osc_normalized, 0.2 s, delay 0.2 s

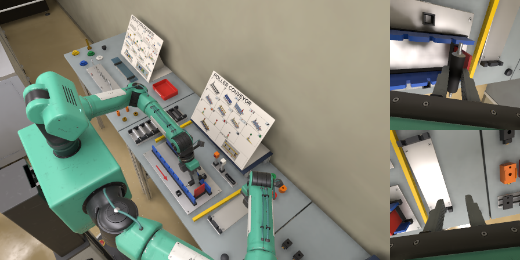R 517 -379 178, -1 -1 -100, -8 -100 1, 36. L 441 -106 111, 0 -41 -91, -3 -91 41, 21. Base. Camera 79 -618 1217, 37 52 -77, 80 -60 -1

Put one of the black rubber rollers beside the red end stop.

[0.000, 0.000, 0.000, 0.000, 0.000, 0.000, 0.35, -0.001, -0.028, -0.064, 0.004, 0.021, 0.013, 1.00, 0.000, 0.000, 0.000]
